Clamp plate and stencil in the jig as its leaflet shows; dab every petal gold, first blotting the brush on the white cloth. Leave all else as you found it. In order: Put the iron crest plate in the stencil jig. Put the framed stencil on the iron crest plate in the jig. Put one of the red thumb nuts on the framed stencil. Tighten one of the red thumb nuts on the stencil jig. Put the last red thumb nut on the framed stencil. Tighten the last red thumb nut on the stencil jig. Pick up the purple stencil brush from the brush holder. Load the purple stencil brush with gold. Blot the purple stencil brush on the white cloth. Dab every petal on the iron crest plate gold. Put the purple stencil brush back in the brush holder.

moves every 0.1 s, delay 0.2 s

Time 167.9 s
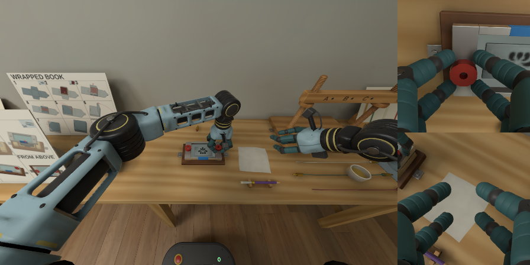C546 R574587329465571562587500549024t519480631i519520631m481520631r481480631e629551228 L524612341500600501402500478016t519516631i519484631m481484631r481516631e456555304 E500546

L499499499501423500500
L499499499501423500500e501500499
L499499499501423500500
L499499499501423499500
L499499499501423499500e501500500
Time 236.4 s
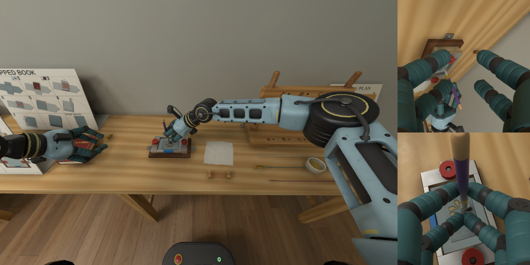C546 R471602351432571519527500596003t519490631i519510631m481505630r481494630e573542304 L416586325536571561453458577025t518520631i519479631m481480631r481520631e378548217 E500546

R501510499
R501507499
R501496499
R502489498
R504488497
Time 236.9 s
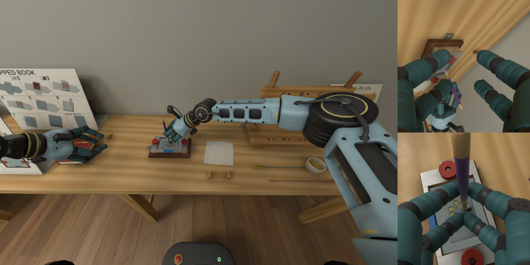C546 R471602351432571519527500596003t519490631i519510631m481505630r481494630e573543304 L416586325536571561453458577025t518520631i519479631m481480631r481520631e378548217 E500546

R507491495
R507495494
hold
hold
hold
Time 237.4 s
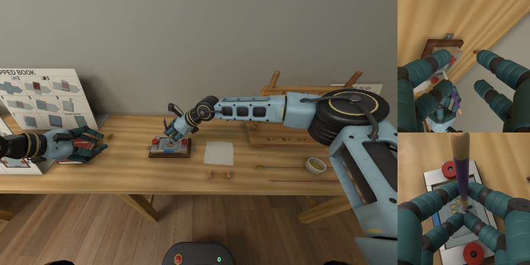C546 R473599350432571519527500596003t519490631i519510631m481505630r481494630e575541303 L416586325536571561453458577025t518520631i519479631m481480631r481520631e378548217 E500546

Ri501482491
hold
R501501499
R502506500499500500500
R502512500e497508502
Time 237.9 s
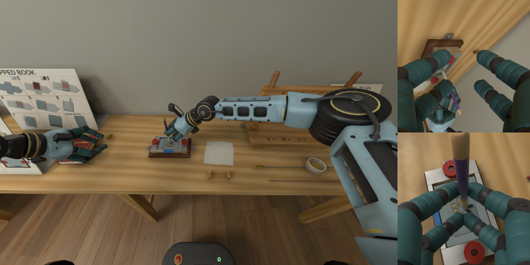C546 R473599350432571519527500596003t519490631i519510631m481505630r481494630e575540303 L416586325536571561453458577025t518520631i519479631m481480631r481520631e378548217 E500546

R501512500e497505501
R501506499499500500500
R501495499
R501488499
R501494499
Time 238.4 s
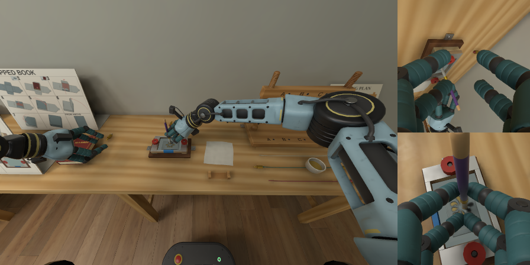C546 R473602350432571518527502596003t519490631i519510631m481505630r481494630e575542303 L416586325536571561453458577025t518520631i519479631m481480631r481520631e378548217 E500546

R501504499
R501510499
R501507499
R501497499
R502489499
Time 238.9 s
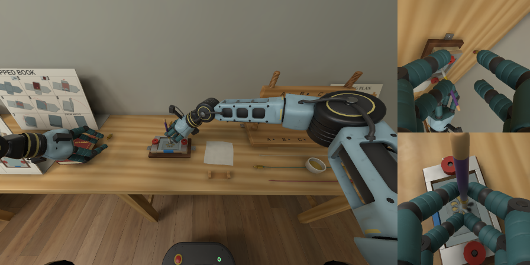C546 R473602350432571517527502596003t519490631i519510631m481505630r481494630e575542303 L416586325536571561453458577025t518520631i519479631m481480631r481520631e378548217 E500546

R504489501
R507493503
R507503503
R505510502
R503511500
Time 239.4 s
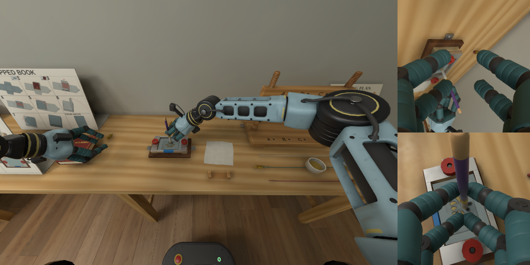C546 R474600351432571517527502596003t519490631i519510631m481505630r481494630e576541303 L416586325536571561453458577025t518520631i519479631m481480631r481520631e378548217 E500546

R502506499
R501494499
R501488499
R500494499
R501505499
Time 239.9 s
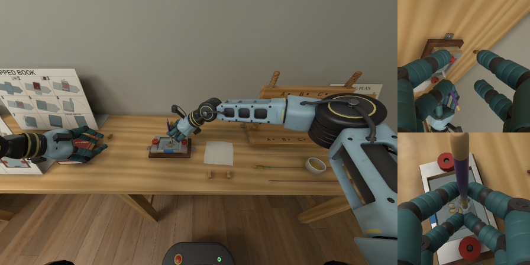C546 R475602351432571517527502596003t519490631i519510631m481505630r481494630e576543303 L416586325536571561453458577025t518520631i519479631m481480631r481520631e378548217 E500546

R501510498
R501507499
R501494499
R501488499i501482491
R501494499i501482491
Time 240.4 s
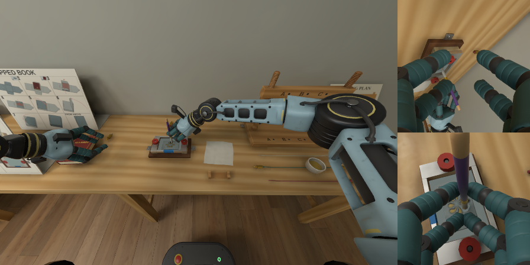C546 R475602351432571517527502596003t519490631i519510631m481505630r481494630e576543303 L416586325536571561453458577025t518520631i519479631m481480631r481520631e378548217 E500546

R501505499t500511495i501482491e497501501
R501510499i501482491e497503501
R501507499i501482491
R501496499i501483491
R501489499i501483491
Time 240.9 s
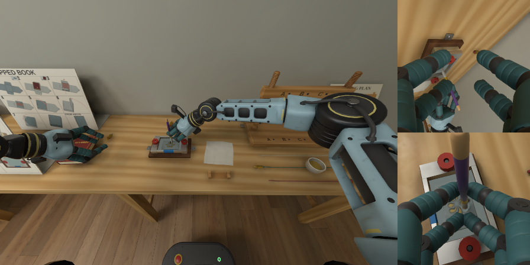C546 R475602351432571517527502596003t519490631i519510631m481505630r481494630e576543303 L416586325536571561453458577025t518520631i519479631m481480631r481520631e378548217 E500546

R498489501i501482491
R494493503i501482491
R494503503i501482491
R496511502i501482491
R499512501i501482492
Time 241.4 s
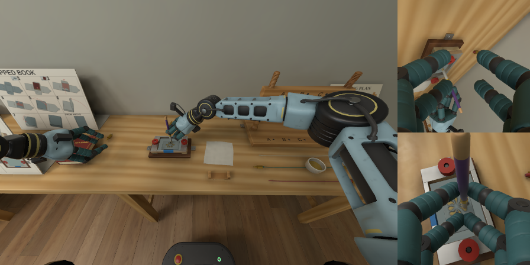C546 R474600352432571517527502596003t519490631i519510631m481505630r481494630e575542303 L416586325536571561453458577025t518520631i519479631m481480631r481520631e378548217 E500546

R501506500i501482492
R502494499i501482492
R502488499i501482491
R501494500i501482491
R501505499i501482491
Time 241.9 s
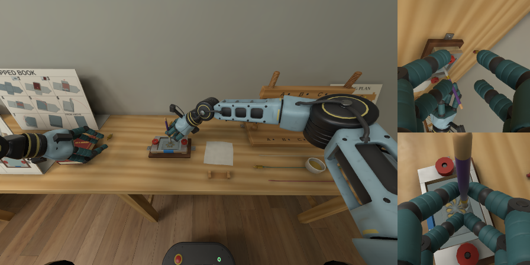C546 R473602353432571517527502596003t519490631i519510631m481505630r481494630e574544304 L416586325536571561453458577025t518520631i519479631m481480631r481520631e378548217 E500546

R501510499i501482491
R501507499i501482491
R501495499i501482491
R501488499i501482491
R501494499i501482491
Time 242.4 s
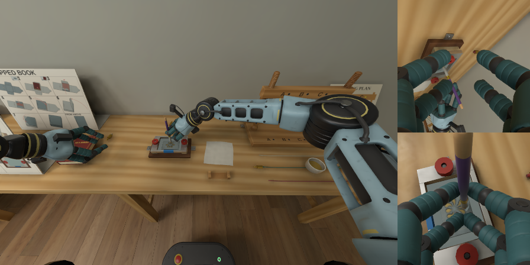C546 R473602353432571517527502596003t519490631i519510631m481505630r481494630e574544304 L416586325536571561453458577025t518520631i519479631m481480631r481520631e378548217 E500546

R501505499i501482491
R501510498i501482491
R501507499i501482491
R501496499i501482491
R501488499i501482491
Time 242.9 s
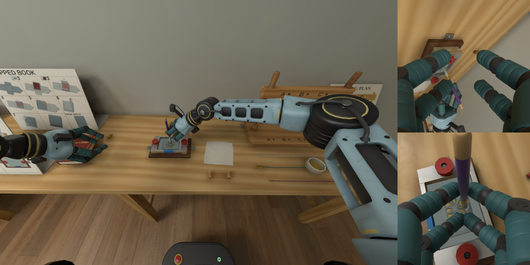C546 R473602353432571517527502596003t519490631i519510631m481505630r481494630e574544304 L416586325536571561453458577025t518520631i519479631m481480631r481520631e378548217 E500546

R501483501i502482491
R501481503i502482491
R501482504i502482491
R501484505i502482491
R501489503i502482491
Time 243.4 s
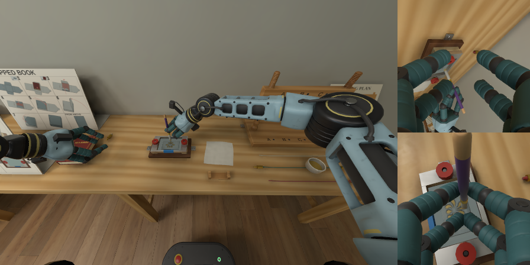C546 R473598353432571517527502596003t519490631i519510631m481505630r481494630e574542303 L416586325536571561453458577025t518520631i519479631m481480631r481520631e378548217 E500546

Ri502482491
Ri502482491
Ri502482491
Ri502482491
Ri502482491
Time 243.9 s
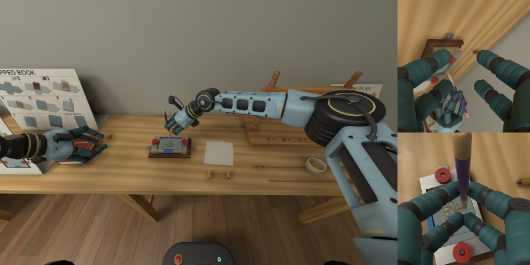C546 R473595354432571517527502596003t519490631i519510631m481505630r481494630e574542303 L416586325536571561453458577025t518520631i519479631m481480631r481520631e378548217 E500546

R501498499i502482491
R501491499i502482491e499493499
R503482497500502500500i502482491
R510475490499509496500i502482491
R519473482496518491500i502482491
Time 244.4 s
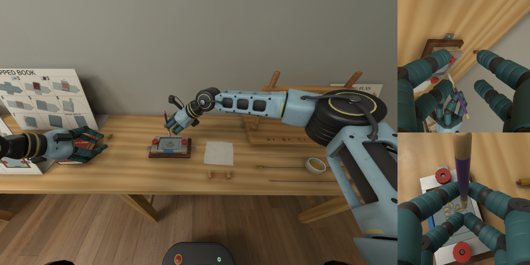C546 R473594354432571517527502596003t519490631i519510631m481505630r481494630e574541303 L416586325536571561453458577025t518520631i519479631m481480631r481520631e378548217 E500546

R527479474493530485500i502482491
R532487470489539481500i502482491
R535495469485547479500i502482491e470431469
R535501471481552478500i502482491e463446472
R535504473478555480500i502482491e462463478
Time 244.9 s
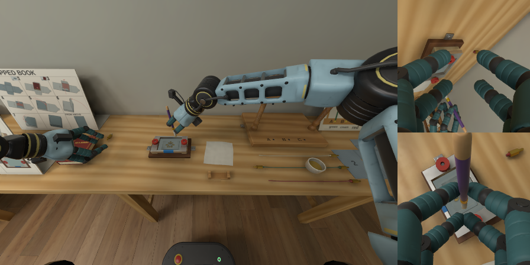C546 R481586347450582529554503584003t519490631i519510631m481505630r481494630e574522298 L416586325536571561453458577025t518520631i519479631m481480631r481520631e377548217 E500546

R533505474475556482500i502482491e465479486
R532506475473556486500i502482491e473492494
R530506476471555490500i502482491e482500500
R530507476469555495500i502482491e494506505
R530507476469555499500i502482491
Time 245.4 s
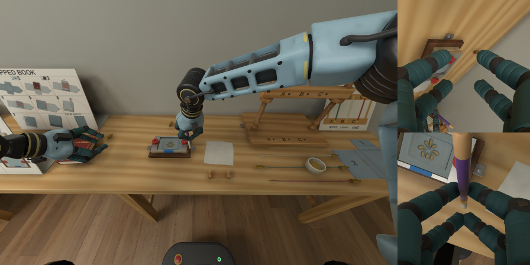C546 R494588338490597522596504528003t519490631i519510631m481505630r481494630e563507290 L416586325536571561453458577025t518520631i519479631m481480631r481520631e378548218 E500546

R531507476469555504500i502482491
R531508476469555508500i502482491
R532510476471554512500i502482491e554519505
R533512476473554516500i502482491e571526501
R534516475475554520500i502482491e586535493
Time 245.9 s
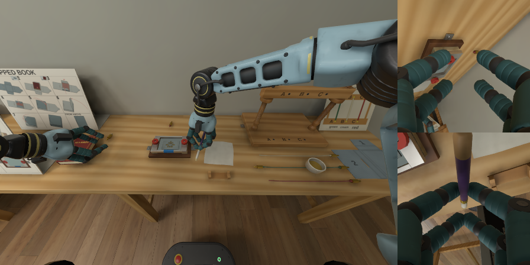C546 R505591328491599487590503457003t519490631i519510631m481505630r481494630e566509291 L416586325536571561453458577025t518520631i519479631m481480631r481520631e378548217 E500546

R534520474478554523500i502482491e595543482
R532526474482553525500i502482491e597554470
R529531475487550526500i502482491e591564460
R523536479491545524500i502482491e575565457
R517537484494537521500i502482491e556559460
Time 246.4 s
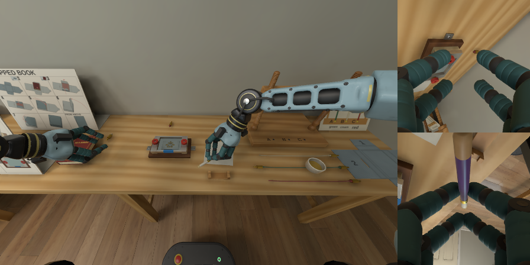C546 R516598319452585480540502408003t519490631i519510631m481505630r481494630e596522288 L416586325536571561453458577025t518520631i519479631m481480631r481520631e377548217 E500546

R510534490497526515500i502482491e535546471
R505530494i502482491e516532486
R502520497i502482491
R501511499i502482491
R501504499500501500500i502482491
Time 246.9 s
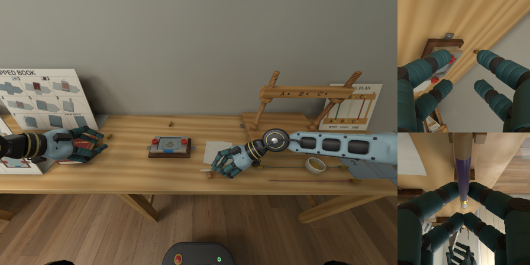C546 R520611315430571500501500400003t519490631i519510631m481505630r481494630e617542275 L415586325536571561453458577025t518520631i519479631m481480631r481520631e377548218 E500546

Ri502482491
Ri502482491
Ri502482491
R500500499i502482491
R500504499i502482491
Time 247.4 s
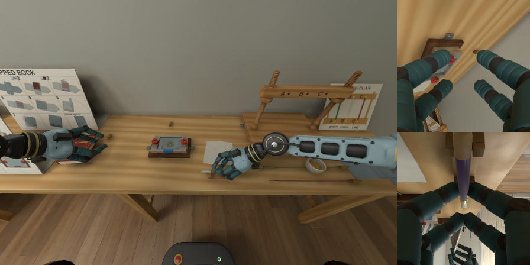C546 R521613315430571500500500400003t519490631i519510631m481505630r481494630e618544275 L415586325536571561453458577025t518520631i519479631m481480631r481520631e377548218 E500546

R500507498500500501500i502482491
R501511498i502482491
R501511498i502482491
Ri502482491
R500505499i502482491
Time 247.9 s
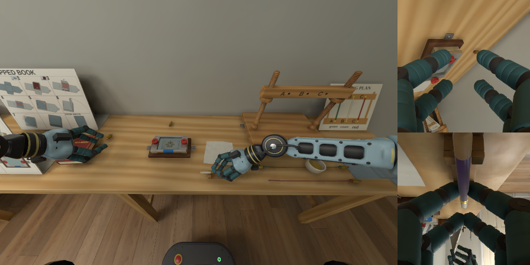C546 R521615315429571500500500400003t519490631i519510631m481505630r481494630e618545275 L415586325536571561453458577025t518520631i519479631m481480631r481520631e377548218 E500546

Ri502482491
Ri502482491
Ri502482491
Ri502482491
Rt500508497i502487494m500490495r500510495
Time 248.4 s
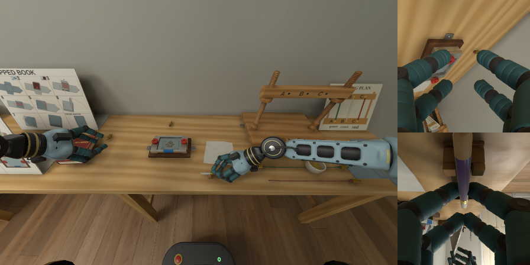C546 R521617315429570500500500400003t519490631i519510631m481505630r481494630e617546276 L415586325536571561453458577025t518520631i519479631m481480631r481520631e377548217 E500546

R501499499t500503499i501495498m500497498r500503498
Rt500499500i500501500m500501500r500499500
Rt500497500i500503500m500503500r500497500
Rt500495500i500505500m500505500r500495500
Rt500483499i500517499m500517500r500483500
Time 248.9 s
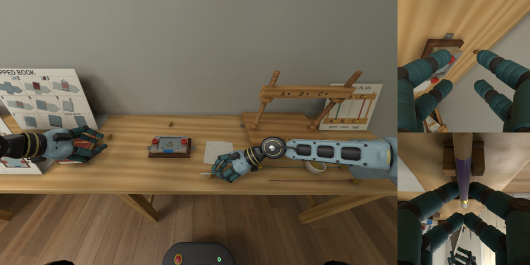C546 R521617315429570500500500400006t519489632i519512631m481507630r481493630e617546276 L415586325536571561453458577025t518520631i519479631m481480631r481520631e377548217 E500546

Ri500516500m500519501r500481501
Ri500512500
Rt500496500i500505500
Rm500504500r500496500
hold
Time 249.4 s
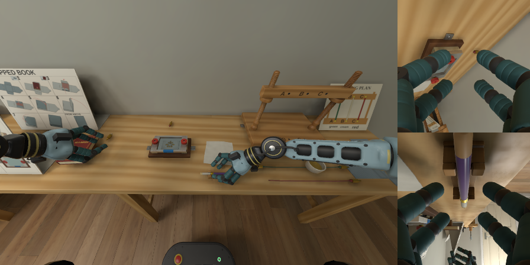C546 R521617315429570500500500400039t519472631i519527631m481525631r481475631e617546276 L415586325536571561453458577025t518520631i519479631m481480631r481520631e377548217 E500546

hold
hold
hold
R500498499
R500493499
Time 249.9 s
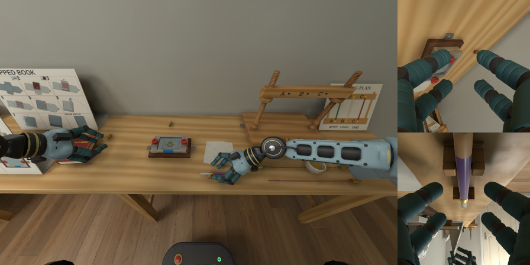C546 R521617315429570500500500400040t519472631i519528631m481528631r481472631e617546276 L415586325536571561453458577025t518520631i519479631m481480631r481520631e377548217 E500546

R500487499
R500479499
R500472499
R501463499
R501454499
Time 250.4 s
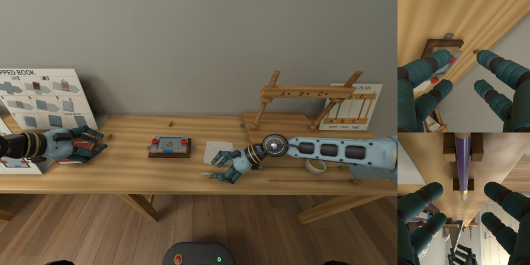C546 R521613315429570500499500400040t519472631i519528631m481528631r481472631e618545275 L415586325536571561453458577025t518520631i519479631m481480631r481520631e377548217 E500546

R500450499
R500449499
R500457498
R500467499
R500479499
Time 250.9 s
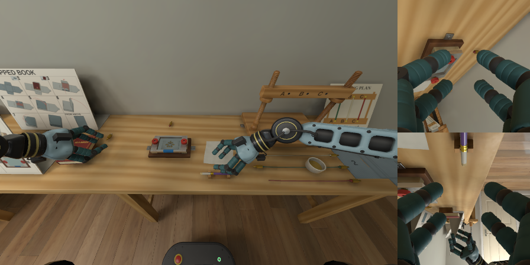C546 R521596315429571501499500400040t519472631i519528631m481528631r481472631e620540271 L415586325536571561453458577025t518520631i519479631m481480631r481520631e377548218 E500546

hold
hold
hold
hold
R501500499
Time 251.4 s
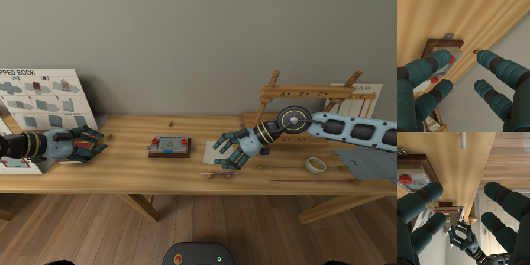C546 R521589315429571500499500400040t519472631i519528631m481528631r481472631e620538269 L415586325536571561453458577025t518520631i519479631m481480631r481520631e377548218 E500546

hold
hold
hold
hold
hold
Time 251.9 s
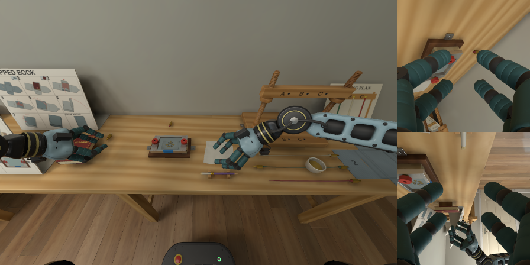C546 R521589315429570500500500400040t519472631i519528631m481528631r481472631e620538269 L415586325536571561453458577025t518520631i519479631m481480631r481520631e377548218 E500546

hold
hold
hold
hold
hold
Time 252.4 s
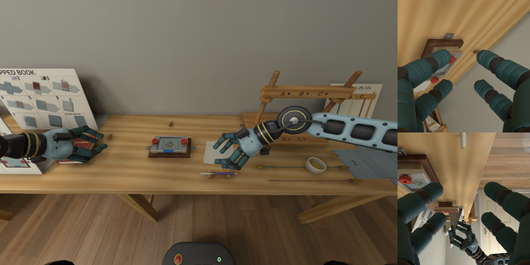C546 R521589315429570500500500400040t519472631i519528631m481528631r481472631e620538269 L415586325536571561453458577025t518520631i519479631m481480631r481520631e377548218 E500546

hold
hold
hold
hold
hold
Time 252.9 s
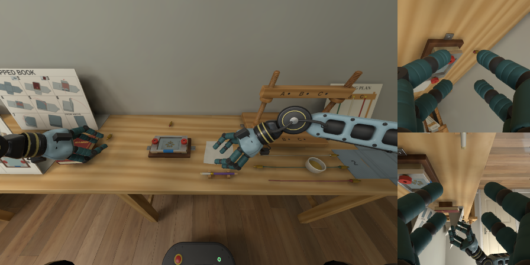C546 R521589315429570500500500400040t519472631i519528631m481528631r481472631e620538269 L415586325536571561453458577025t518520631i519479631m481480631r481520631e377548218 E500546

done
